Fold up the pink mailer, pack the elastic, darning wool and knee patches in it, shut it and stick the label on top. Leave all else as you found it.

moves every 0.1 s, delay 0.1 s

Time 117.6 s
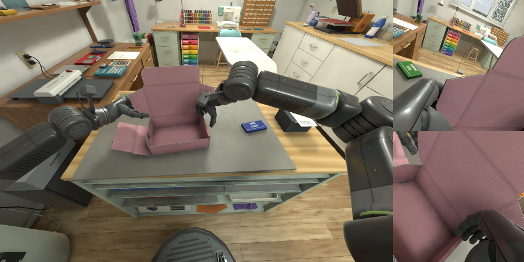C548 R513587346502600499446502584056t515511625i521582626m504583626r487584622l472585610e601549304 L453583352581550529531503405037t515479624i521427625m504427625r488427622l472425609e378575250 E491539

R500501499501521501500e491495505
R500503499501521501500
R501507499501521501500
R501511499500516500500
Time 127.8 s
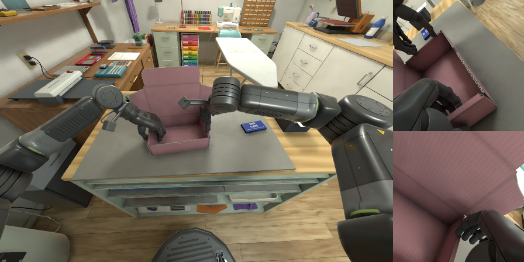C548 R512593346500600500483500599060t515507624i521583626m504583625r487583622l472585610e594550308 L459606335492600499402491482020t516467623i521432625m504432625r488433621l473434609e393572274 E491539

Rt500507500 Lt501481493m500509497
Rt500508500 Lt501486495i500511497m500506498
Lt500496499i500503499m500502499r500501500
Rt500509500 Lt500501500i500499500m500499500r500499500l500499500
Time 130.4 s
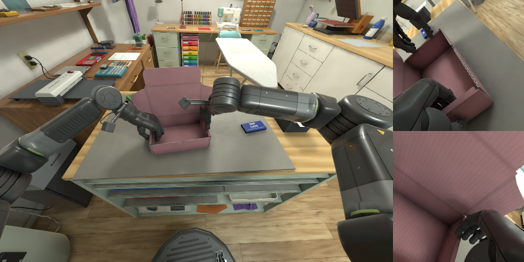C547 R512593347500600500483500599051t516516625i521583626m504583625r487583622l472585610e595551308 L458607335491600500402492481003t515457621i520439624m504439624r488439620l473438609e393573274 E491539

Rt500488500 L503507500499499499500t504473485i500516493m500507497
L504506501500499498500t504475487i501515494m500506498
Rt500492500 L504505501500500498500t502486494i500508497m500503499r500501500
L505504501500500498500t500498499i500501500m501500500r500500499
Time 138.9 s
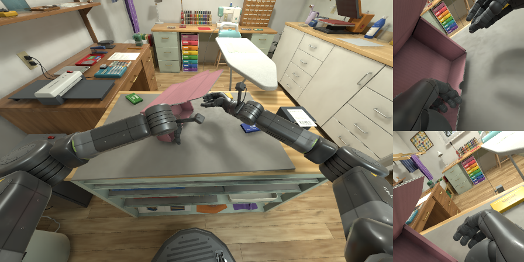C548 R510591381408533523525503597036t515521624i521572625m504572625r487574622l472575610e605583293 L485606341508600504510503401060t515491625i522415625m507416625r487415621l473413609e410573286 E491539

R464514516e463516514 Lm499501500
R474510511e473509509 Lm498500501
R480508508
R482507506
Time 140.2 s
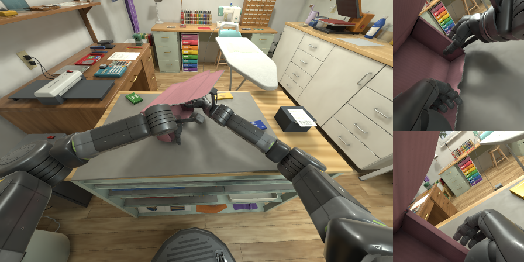C548 R492599389409531527530504595036t515521624i521572625m504572625r487574622l472575610e585593300 L485606341508600503509503400059t515490625i522417625m503415624r487415621l473413609e410573286 E491539

Lm500502502
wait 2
Rt500504500i500497500m500497500r500496500l500497500
Rt500505500i500496500m500496500r500495500l500496500 Lm501502502
Ri500496500m500496500r500495500
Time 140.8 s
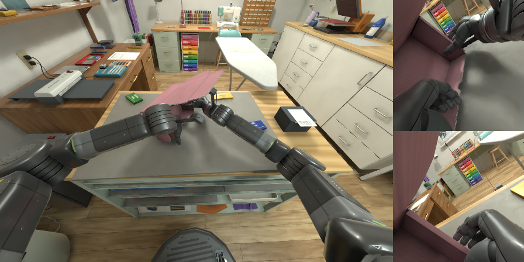C548 R491599389409531527530504595033t515523624i521571625m504571625r487572622l472573610e585593300 L485606341509600504509503400060t515490625i521416625m503415625r487415621l473413609e410573286 E491539

Rt500504500i500496500m500496500r500494500l500496500
Rt500504500i500496500m500496500r500494500l500495500
Rt500504500i500496500m500496500r500494500l500495500 Li500499500
Rt500504500i500496500m500496500r500494500l500494500 Lm501502502
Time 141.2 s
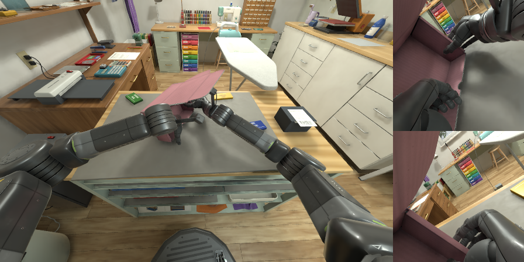C548 R491599389409531527530504595022t515528624i521566625m504566625r487565622l472568610e585593300 L485606341508600504509503400059t515490625i521416626m504415625r487415621l473413609e410573286 E491539

Rt500504500i500496500m500496500r500494500l500494500
Rt500504500i500496500m500496500r500494500l500494500 Li499498500
Rt500504500i500496500m500496500r500494500l500494500
Rt499504500i500495500m500496500r500497500l500494499 Lm500502502
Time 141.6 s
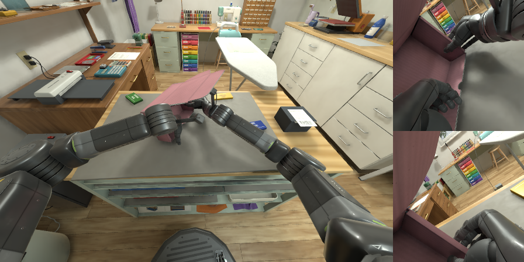C548 R491599389409531527530504595014t516532624i521561625m504562625r487559622l472562610e585593300 L485606341508600504509503400059t515490625i521416626m504415625r487415621l473413609e410573286 E491539

Rt499504500i500495500m500496500r500500499l500494499
R498499499i500495500m500496500l500495500
Ri500499499m500499500r500498499l500498500 Li499498499
Rt502519493i500491496m500496498l501499500 Lm501502501
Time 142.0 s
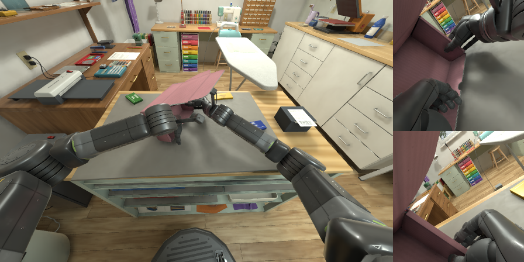C548 R492599389409531527530504595007t515535625i521557626m504558625r487558622l472555609e585593300 L485606341508600504509503400059t515490625i521416626m504416626r487415621l473413609e410573286 E491539

Rt504534483i499483492m501492495r501496499 Li501500500m501502501
Rt506541476i499478489m501489494r501494498l501498499 L497507497
Rt506539478i498478490r501493497l501497499 L501504495i501501501
Rm500489495 L508501491i500501500
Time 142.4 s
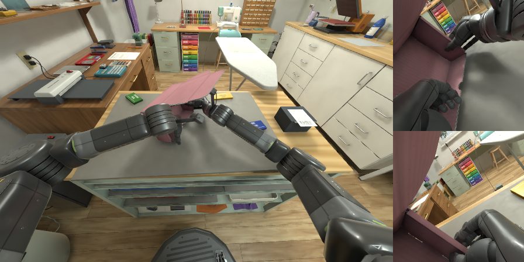C548 R491599389409532527529503595003t515538624i520557625m504557625r487557622l472555609e585593300 L485606341508600504510503401060t515490625i521415625m504416626r487415621l473413609e410573286 E491539

L521498483
Rr501494498 L529495475
Rt505539477 L522492469m502508499
L508488468e502496502
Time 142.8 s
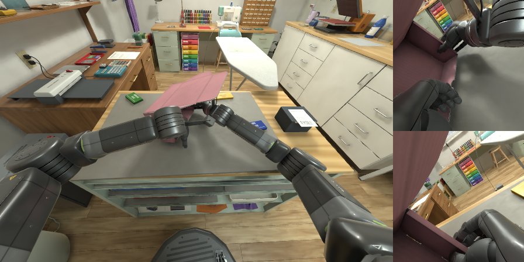C548 R492599389409532527529503596003t516538624i522556625m504556625r487556622l473555609e585593299 L493604334509600502510501400060t515490625i521416625m504416627r487415621l473413609e415573288 E491539

L499484469m500499499e496493500
L498485473
L499491484
L499496493
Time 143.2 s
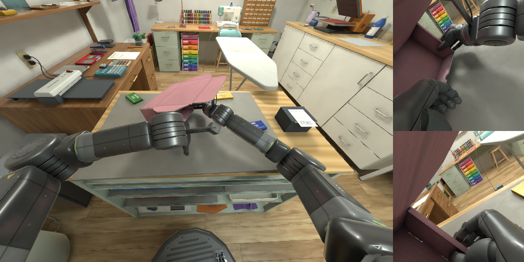C548 R491599389409532527529503595003t516538624i522556625m504556625r488556621l473554609e585593299 L494599323510600502510501400059t515490625i521416625m505417626r487415621l473413609e416571288 E491539

hold
hold
hold
hold
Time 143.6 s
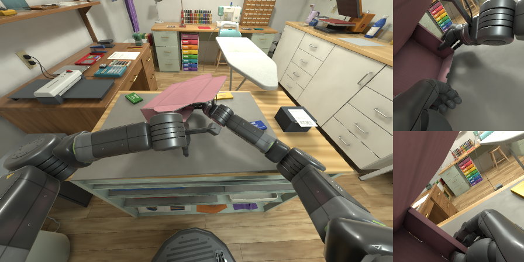C548 R491599389409532527530503595003t516538624i522556625m504556625r488556621l473554609e585593299 L494599322510600501509500400059t515490625i521416625m505416626r487415621l473413609e415571288 E491539

hold
R500498498
hold
hold
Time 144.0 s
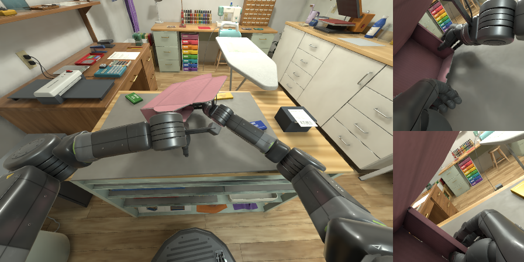C548 R492599389409532527530503595003t516538624i522556625m504556625r488556621l473554609e585593299 L494599322510600501509500400059t515490625i521416625m505416626r487415621l473413609e415571288 E491539

R500499499
hold
Rt504538478i497477489l500498499
L494492486500499501500e494492500
L485482468500498501500e485474499
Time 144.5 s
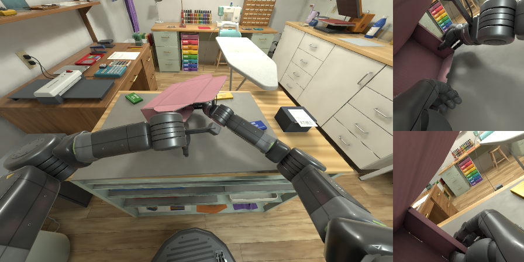C548 R492599389409532527530503595003t516538624i522556625m504556625r488556621l473554609e585593299 L494599322510600501509500400059t515490625i521416625m505416626r487415621l473413609e415571288 E491539

L476471457500497502500e477454497
L472465458500496502500e475441494
L465464470499496503500e470437485
L457467483499495503500e463440473
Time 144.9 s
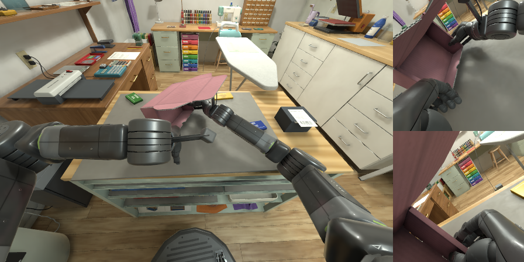C548 R492599389409532527530503595003t516538624i522556625m504556625r488555621l473553609e585593299 L488592311508600502512501401059t515490625i521416625m505416626r487415621l473413609e408556287 E491539

R500494496500500495500 L449474496498495503500e454452461
R499489491500500489500 L444482504499495502500e453476456
R499486489498500485500 L441489508499496502500e454496454
R500490490495500484500 L440493510499496502500e458507454
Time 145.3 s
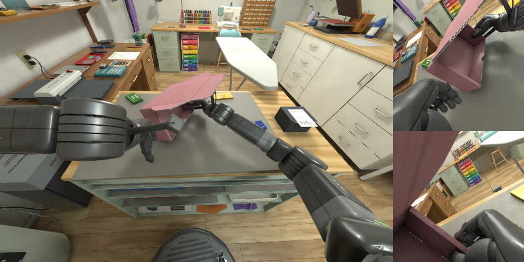C548 R492597387411537527530501595003t516538624i522557625m504556625r488555621l473553609e586591300 L468580306504600501520500402059t515490625i521416625m505416626r487415621l473413609e392538274 E491539

R501493492494500484500 L441496512499497503500e462509454
R501495491493499484500 L441497513500497503500
R501496491493499485500 L442498513500497502500
R501495491493500485500 L443498513500497502500
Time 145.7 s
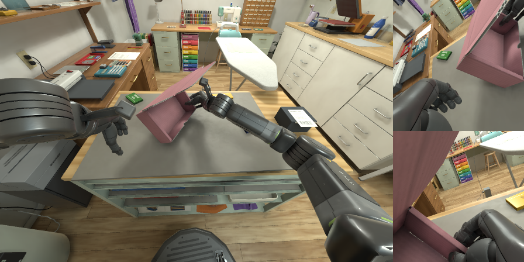C548 R493596384422557524530501595003t516538624i522557625m504556625r488555621l473553608e587582305 L444578311501600500524500403059t515490625i521416625m505416626r487415621l473413609e377541256 E491539

R501496491493500485500 L457499509500497502500
R501497491493501485500e490479511 L479499504
R503498490493503485500
R505499487493506485500
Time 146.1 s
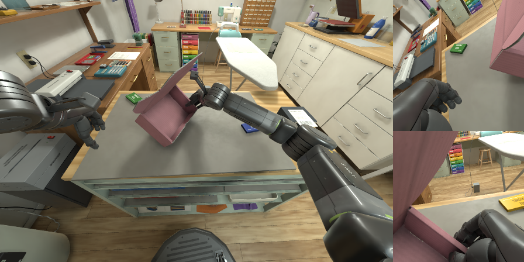C548 R493595381435574518531504595003t516538624i522557625m504556625r488555621l473553608e585574309 L427578314499600500527500404059t515490625i521416625m505416626r487415621l473413609e372544244 E491539

R506499485493508486500 L502499499
R507500484492509486500
R507500483491510486500
R508501483491511486500
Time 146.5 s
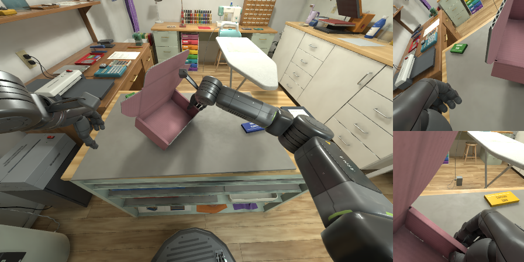C548 R496596375453587516541505591003t516538624i522557626m504556625r488555621l473553608e579569312 L427578314499600500528500404059t515490625i521416625m505416626r487415621l473413609e372544244 E491539

R508501483491511486500
R509503483490511487500
R509502484490511487500t503538479i498476488r500495498
R510504484489512488500
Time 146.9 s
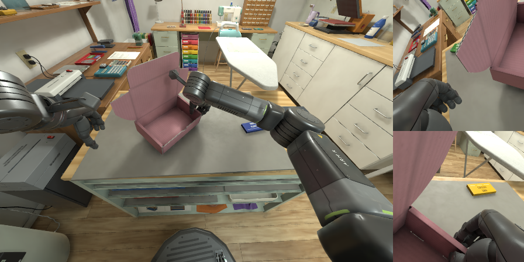C548 R500597368473596510555507583003t516538624i522557626m504556625r488555621l473553608e572565314 L427578314499600500528500404059t515490625i521416625m505416626r487415621l473413609e372544244 E491539

R510504483489512489500e482488504
R512504482489513490500e486485503
R514502480492513493500e494485502
R515500477496513497500e505488500
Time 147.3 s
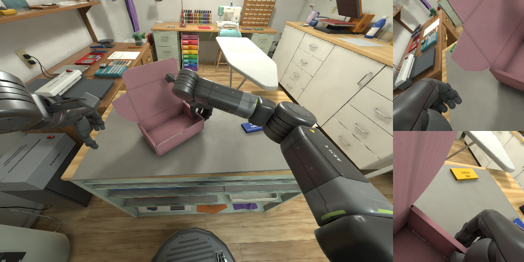C548 R505599362489599499569508572003t516538624i520557625m504556624r487553621l473552608e565560315 L427578314499600500528500404059t515490625i521416625m505416626r487415621l473413609e372544244 E491539

R516499476499513499500e511489500
R515499477500513500500e511486500
R512500480499514500500e507483500
R508499483499514500500e502481500
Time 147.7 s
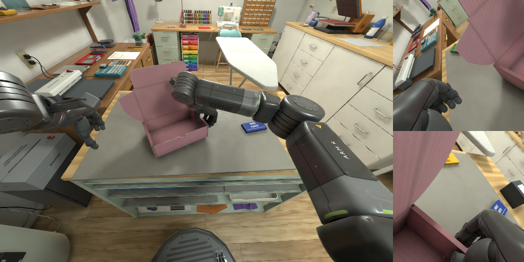C548 R510600353492600498581507558003t516538624i520557625m504556624r487553621l473552608e568555316 L428578314499600500528500404059t515490625i521416625m505416626r487415621l473413609e372544244 E491539

R505498484499514500500e499482500
R503498485500514500500e497484500
R502498485500514501500e496486500
R502499485500514501500t502537479e497486499
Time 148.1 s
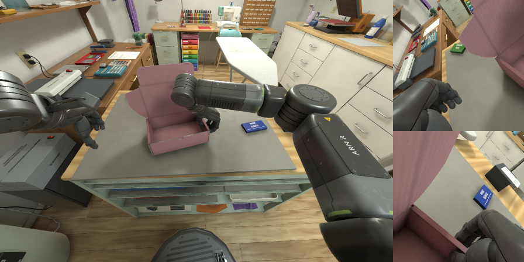C548 R512600347492600499591508541003t516538624i520557625m504556624r487553621l473552608e568548315 L427578314499600500528500404059t515490625i521416625m505416626r487415621l473413609e372544244 E491539

R502502488500510500500e495491500
R501506494500505500500e497495500
R501507498e498499500
R501503500
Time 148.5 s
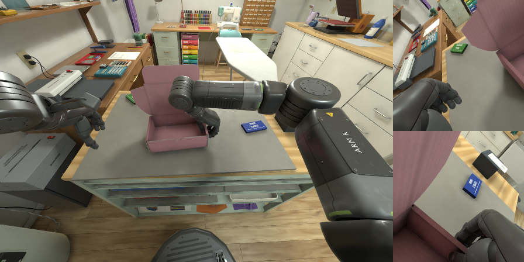C548 R513601343492600500596508528003t516538624i520557625m504556624r487554621l473552608e567545316 L427578314499600500528500404059t515490625i521416625m505416626r487415621l473413609e372544244 E491539

hold
hold
hold
hold
hold
